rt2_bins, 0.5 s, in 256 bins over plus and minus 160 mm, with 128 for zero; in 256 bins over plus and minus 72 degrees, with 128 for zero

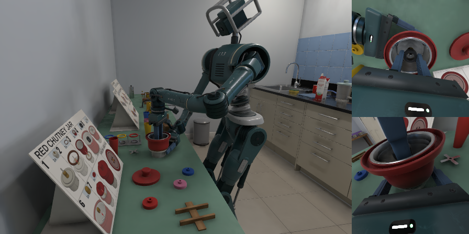R 467 162 29, 64 72 -27, 74 -67 -1, 94. L 468 164 97, 0 0 -100, 50 87 0, 33. Base. Camera 557 1110 463, -18 -95 -27, -98 18 0

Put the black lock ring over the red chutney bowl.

0 128 128 128 128 128 128 70 128 128 120 128 128 128 209 128 128 128
